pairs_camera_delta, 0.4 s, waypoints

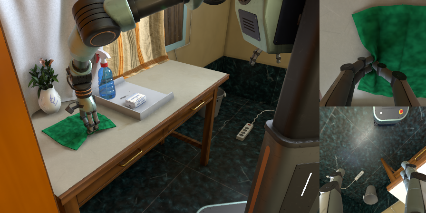R 553 -237 1278, 0 87 49, -99 7 -12, 126, tips 0 -75 146, 12 74 147, -12 74 147. L -280 88 982, 2 88 47, -77 -29 57, 0, tips 0 7 146, 12 -6 148, -12 -7 148. Camera 588, 0 -87 -50

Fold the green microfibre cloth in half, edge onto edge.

R: position x=+0 y=+0 z=+0 rotation rx=+0.0 ry=+0.0 rz=+0.1 | L: position x=-31 y=-41 z=+7 rotation rx=+0.2 ry=-0.6 rz=+0.4 thumb thumb_x=+0 thumb_y=-19 thumb_z=-10 index index_x=+0 index_y=+16 index_z=-8 middle middle_x=+0 middle_y=+15 middle_z=-7
